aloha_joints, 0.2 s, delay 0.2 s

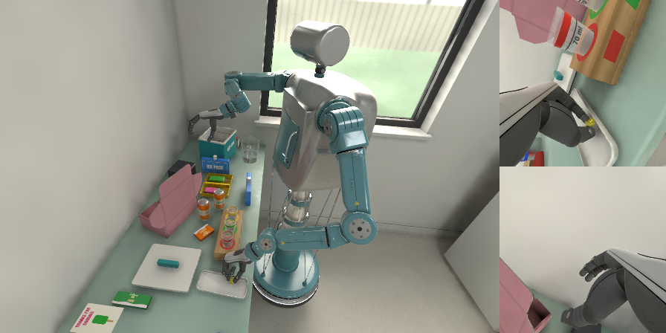R joints 85 32 -92 127 -157 97 -65, 477 -79 375, 40 19 -90, 89 -31 33, 66, tips 15 6 124, 21 88 125, 4 87 126. L joints -8 41 -21 94 6 -32 5, 386 374 19, 18 36 -91, -90 44 -1, 2, tips 15 -34 124, 16 -58 126, 7 -44 68. Torso joints 455. Base. Camera 428 830 837, -15 -81 -57, -99 16 4
[-0.142, 0.718, -0.365, 1.642, 0.108, -0.553, 0.095, 0.02, 0.015, -0.034, 0.124, 0.016, -0.058, 0.126, 0.007, -0.044, 0.068, 1.482, 0.559, -1.606, 2.224, -2.735, 1.686, -1.136, 0.69, 0.015, 0.006, 0.124, 0.021, 0.088, 0.125, 0.004, 0.087, 0.126, 0.455, 0.000, 0.000, 0.000]

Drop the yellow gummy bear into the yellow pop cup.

[-0.165, 0.769, -0.343, 1.748, 0.141, -0.630, 0.108, 0.00, 0.016, -0.040, 0.122, 0.017, -0.052, 0.124, 0.007, -0.044, 0.064, 1.482, 0.559, -1.605, 2.224, -2.735, 1.686, -1.135, 0.70, 0.015, 0.007, 0.124, 0.021, 0.088, 0.125, 0.004, 0.087, 0.126, 0.455, 0.000, 0.000, 0.000]
